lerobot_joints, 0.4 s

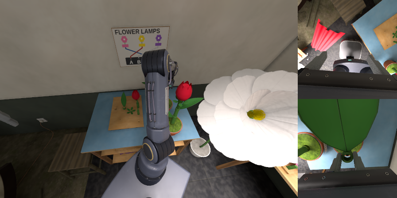R joints 21 23 -59 87 17 61 -123, 235 -622 243, 0 0 -100, 68 -73 0, 30. L joints -34 22 -3 59 -17 109 27, 432 108 537, 0 0 -100, 0 -100 0, 110. Torso joints 532. Base. Head -55 48. Camera 17 -66 804, 38 -54 -75, -82 -57 0
{"right_j1.pos": 21.2, "right_j2.pos": 23.1, "right_j3.pos": -58.7, "right_j4.pos": 87.1, "right_j5.pos": 16.7, "right_j6.pos": 61.3, "right_j7.pos": -123.1, "right_grip.pos": 27, "left_j1.pos": -33.8, "left_j2.pos": 22.2, "left_j3.pos": -3.3, "left_j4.pos": 58.9, "left_j5.pos": -16.8, "left_j6.pos": 108.7, "left_j7.pos": 26.6, "left_grip.pos": 100, "t1.pos": 531.9, "forward.pos": 0.0, "left.pos": 0.0, "turn_left.pos": 0.0, "pan.pos": -55.1, "tilt.pos": 48.3}

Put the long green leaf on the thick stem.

{"right_j1.pos": 22.3, "right_j2.pos": 24.1, "right_j3.pos": -57.8, "right_j4.pos": 87.8, "right_j5.pos": 17.5, "right_j6.pos": 59.8, "right_j7.pos": -123.7, "right_grip.pos": 20, "left_j1.pos": -33.8, "left_j2.pos": 22.2, "left_j3.pos": -3.3, "left_j4.pos": 58.9, "left_j5.pos": -16.8, "left_j6.pos": 108.7, "left_j7.pos": 26.6, "left_grip.pos": 100, "t1.pos": 531.9, "forward.pos": -0.1, "left.pos": 0.0, "turn_left.pos": 0.0, "pan.pos": -55.1, "tilt.pos": 48.3}
